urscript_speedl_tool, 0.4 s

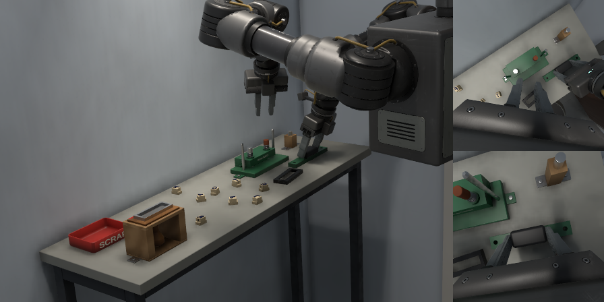R 190 684 2085, -31 92 23, 61 0 79, 67. L 65 533 1996, -8 93 35, 99 4 11, 24. Camera 712, -2 31 95, 100 7 0

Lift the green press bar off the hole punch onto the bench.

speedl(in_tool([0.000, 0.000, 0.000, 0.00, 0.00, 0.00]), a=5) # right
rq_move(121) # right
speedl(in_tool([0.026, -0.020, 0.107, 0.08, 0.00, -0.42]), a=5) # left
rq_move(198) # left
